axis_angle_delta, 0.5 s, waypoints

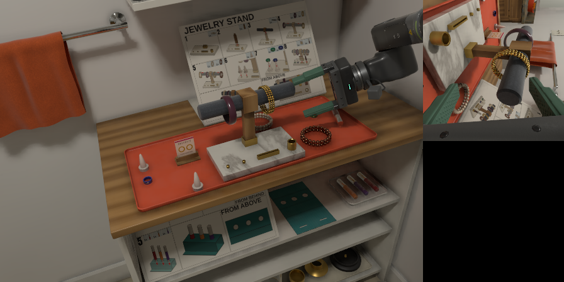R 493 257 136, -12 94 -31, -14 29 95, 93. Base. Camera -316 321 569, 81 18 -56, 15 -98 -11

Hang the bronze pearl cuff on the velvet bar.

position: -1.1 -3.4 0.5; rotation: -0.90 -0.44 0.02 29.8
base: 0.0 0.0 0.0
